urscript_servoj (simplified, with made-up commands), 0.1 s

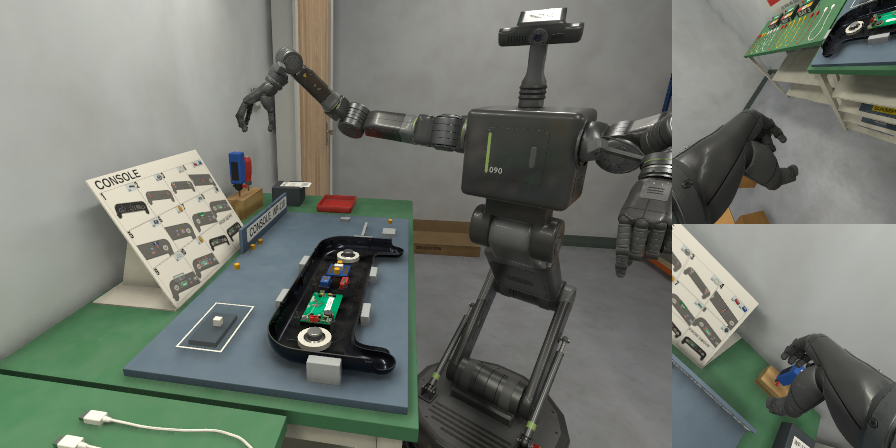R joints 106 82 -64 74 -120 96 -154, 403 -673 317, 0 1 -100, 72 -70 -1, 63, tips 15 8 124, 21 86 126, 4 86 125, -12 87 122, -27 87 110. L joints -19 114 23 128 75 -53 60, 420 308 168, 0 0 -100, -100 -1 0, 25, tips 15 -19 124, 15 -74 125, 7 -44 74, -10 -40 66, -21 -39 60. Torso joints 279. Base. Camera 1163 359 428, -70 -64 -32, -68 74 1
right: servoj([1.8473, 1.4288, -1.1128, 1.2902, -2.0878, 1.6672, -2.6909])
right: rq_move(87)
right: set_thumb([0.015, 0.008, 0.124])
right: set_index([0.021, 0.086, 0.126])
right: set_middle([0.004, 0.086, 0.125])
right: set_ring([-0.012, 0.087, 0.122])
right: set_little([-0.027, 0.087, 0.110])
left: servoj([-0.3302, 1.9900, 0.3975, 2.2337, 1.3090, -0.9217, 1.0472])
left: rq_move(189)
left: set_thumb([0.015, -0.019, 0.124])
left: set_index([0.015, -0.074, 0.125])
left: set_middle([0.007, -0.044, 0.074])
left: set_ring([-0.010, -0.040, 0.066])
left: set_little([-0.021, -0.039, 0.060])
set_torso([0.279])
set_base([0.000, 0.000, 0.0000])

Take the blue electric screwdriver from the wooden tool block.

right: servoj([1.8822, 1.3586, -1.1150, 1.0441, -2.2080, 1.6074, -2.7618])
right: rq_move(86)
right: set_index([0.021, 0.087, 0.126])
right: set_ring([-0.012, 0.088, 0.122])
right: set_little([-0.028, 0.089, 0.109])
left: servoj([-0.3332, 1.9914, 0.3971, 2.2329, 1.3073, -0.9199, 1.0483])
left: set_index([0.014, -0.075, 0.126])
set_base([0.000, 0.000, 0.0004])
